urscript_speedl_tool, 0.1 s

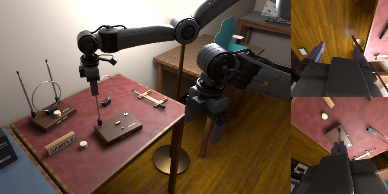R -207 472 730, 0 100 0, -29 0 96, 8. L 164 418 452, 0 100 0, -54 0 84, 94. Base. Camera 698, 0 56 83, 100 0 0

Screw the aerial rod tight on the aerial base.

speedl(in_tool([0.000, 0.000, 0.000, 0.00, 0.04, 1.96]), a=5) # right
rq_move(255) # right
speedl(in_tool([0.000, 0.000, 0.000, 0.00, 0.00, 0.00]), a=5) # left
rq_move(0) # left
set_base([0.000, 0.000, 0.00])
